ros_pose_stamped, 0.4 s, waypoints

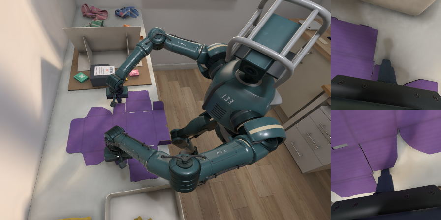R 551 -228 14, 0 -23 -97, 100 -1 0, 0. L 551 150 14, -1 23 -97, 100 0 -1, 0. Base. Camera 476 415 815, -18 -56 -81, -98 18 10
right_pose: {position: {x: 0.5513, y: -0.2280, z: 0.0140}, orientation: {x: 0.705, y: 0.700, z: -0.080, w: 0.081}}
right_gripper: {position: 0.0000}
left_pose: {position: {x: 0.5515, y: 0.1497, z: 0.0140}, orientation: {x: -0.701, y: -0.703, z: -0.080, w: 0.084}}
left_gripper: {position: 0.0000}
base: {forward: 0.0000, left: 0.0000, turn_left: 0.000}

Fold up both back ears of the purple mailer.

right_pose: {position: {x: 0.5511, y: -0.2178, z: 0.0260}, orientation: {x: 0.704, y: 0.701, z: -0.082, w: 0.083}}
right_gripper: {position: 0.0002}
left_pose: {position: {x: 0.5506, y: 0.1336, z: 0.0240}, orientation: {x: -0.702, y: -0.703, z: -0.077, w: 0.085}}
base: {forward: 0.0002, left: 0.0001, turn_left: 0.000}
